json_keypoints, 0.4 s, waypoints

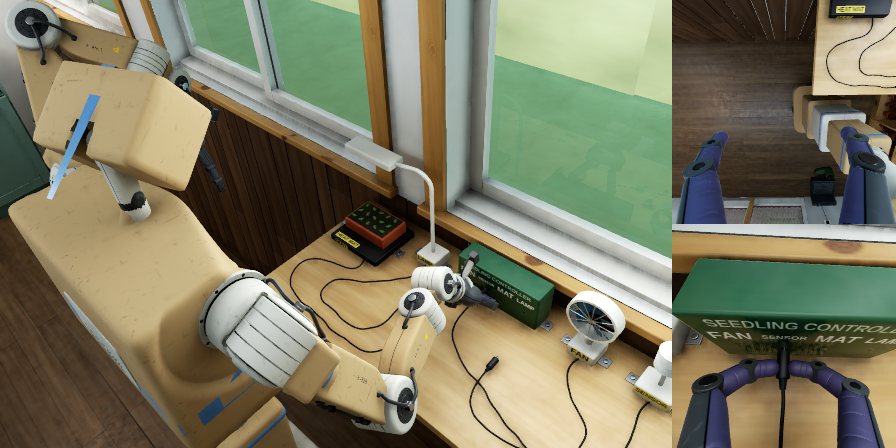R 563 -237 36, 68 -3 -74, -4 -100 1, 8, tips 0 -13 129, 0 12 130. L 277 342 296, 0 0 -100, 0 -100 0, 126, tips 0 75 146, 0 -74 147. Base. Camera -181 -715 1058, 46 59 -66, 71 -69 -13
{"right": {"points": [482.0, -233.2, 124.3, 563.8, -222.7, 36.0, 562.8, -250.9, 36.2], "thumb": [0.0, -13.2, 129.1], "index": [0.0, 11.6, 130.0]}, "left": {"points": [276.9, 342.5, 415.7, 276.9, 269.3, 295.8, 276.7, 415.4, 295.7], "thumb": [0.0, 74.6, 146.0], "index": [0.0, -74.1, 146.5]}, "base": [0.0, 0.0, 0.000]}

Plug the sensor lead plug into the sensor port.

{"right": {"points": [491.7, -234.2, 125.9, 573.6, -227.7, 37.8, 572.8, -247.7, 37.9], "thumb": [0.0, 2.6, 119.1], "index": [0.0, -11.6, 113.1]}, "left": {"points": [277.2, 342.6, 415.6, 277.1, 269.5, 295.7, 276.9, 415.6, 295.6]}, "base": [0.0, 0.1, 0.000]}
